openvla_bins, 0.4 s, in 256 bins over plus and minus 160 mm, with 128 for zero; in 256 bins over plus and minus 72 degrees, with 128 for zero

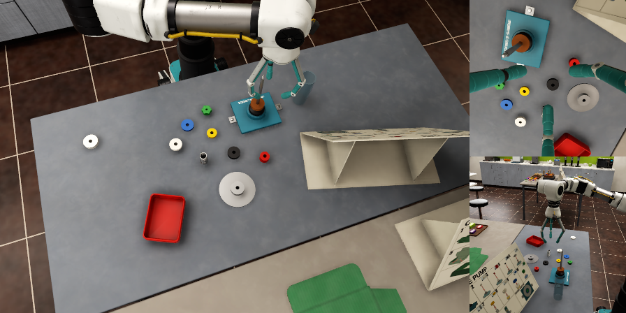R 91 -172 844, -4 38 93, 4 93 -38, 61, tips 0 -37 199, 32 19 199, -32 19 199. Base. Camera 1791, 4 -37 -93

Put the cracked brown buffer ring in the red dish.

121 102 169 128 128 128 89 128 128 128 128 128 128 128 128 128 128 128 128
